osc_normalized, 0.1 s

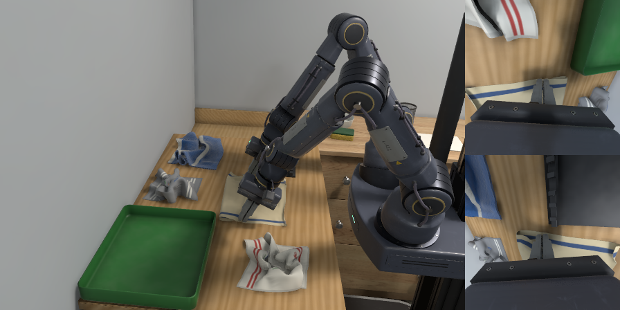R 497 -105 17, 42 -1 -91, -91 1 -42, 2. L 493 134 18, 42 -1 -91, 91 -1 42, 2. Base. Camera 418 1105 706, 10 -88 -46, -99 -13 2

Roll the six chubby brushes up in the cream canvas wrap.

[0.013, 0.000, -0.001, 0.000, 0.000, 0.000, 1.00, 0.012, -0.002, 0.002, 0.000, 0.000, 0.000, 0.99, 0.000, 0.000, 0.000]
